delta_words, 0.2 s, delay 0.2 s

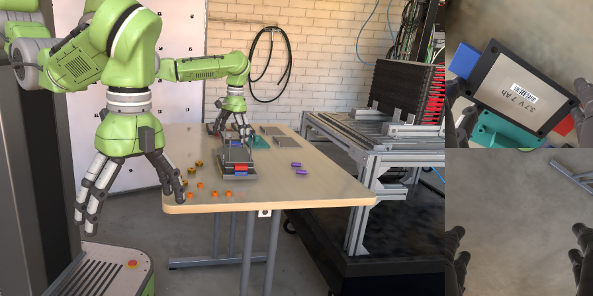R -122 259 450, 0 100 0, 74 0 68, 126, tips 18 -74 147, 18 74 147, -18 74 147, -18 -74 147. L 54 357 1160, -1 100 -1, -67 0 74, 126, tips 19 75 146, 18 -70 147, -18 -52 152, -18 75 145. Base. Camera 1099, 2 33 94, 100 -5 0

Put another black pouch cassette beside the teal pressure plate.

R right 0 L left 1 down 26 away 2 tipright 1 close 12t500500500i500512503m500511501r500482505 B500500500
